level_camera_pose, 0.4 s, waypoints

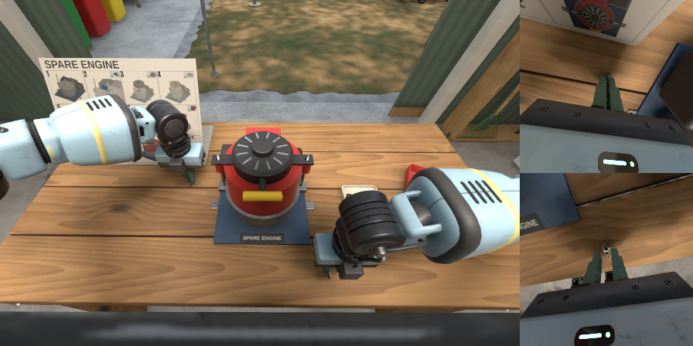R 155 500 139, 1 100 0, 100 -1 -1, 18. L -202 522 391, 1 100 0, 100 -1 -2, 3. Base. Head 0 52. Camera 545, 0 79 62, 100 0 0
R539625285501600500600499499018 L450630348501600500600499498003 B500500500 E500500

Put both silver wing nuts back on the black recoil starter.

R539630285501600500600499498018 L450630348501600500600499498000
